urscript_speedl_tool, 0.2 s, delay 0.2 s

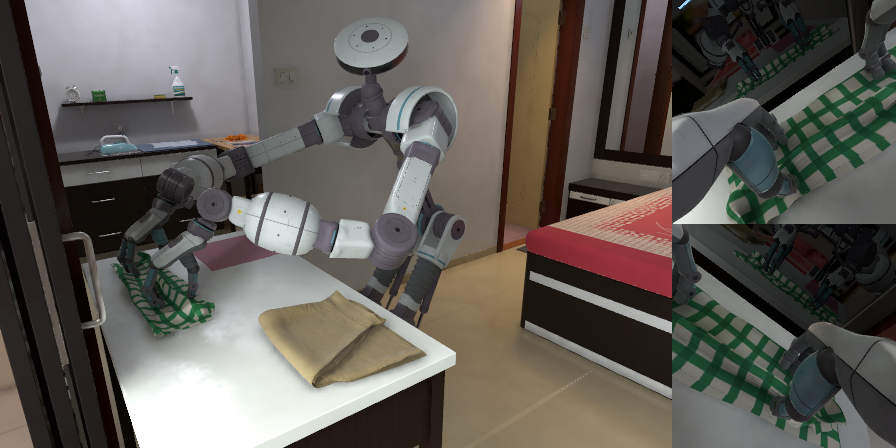R -561 509 1252, -1 100 -2, -79 -2 -61, 49, tips 21 23 153, 30 93 154, 6 93 154. L -419 508 1059, -3 100 0, 86 3 51, 55, tips 21 -20 153, 30 -95 155, 6 -96 155. Base. Camera 1394, -1 30 95, 100 3 0

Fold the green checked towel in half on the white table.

speedl(in_tool([0.000, 0.000, 0.006, 0.00, 0.00, 0.00]), a=5) # right
rq_move(145) # right
set_thumb([0.000, -0.011, 0.000]) # right
set_index([0.000, 0.000, 0.000]) # right
set_middle([0.000, 0.010, 0.000]) # right
speedl(in_tool([-0.001, -0.004, 0.012, 0.00, 0.00, 0.00]), a=5) # left
rq_move(134) # left
set_thumb([0.000, 0.007, 0.000]) # left
set_index([0.000, -0.006, 0.000]) # left
set_middle([0.000, -0.014, 0.000]) # left
set_base([0.000, 0.000, 0.00])
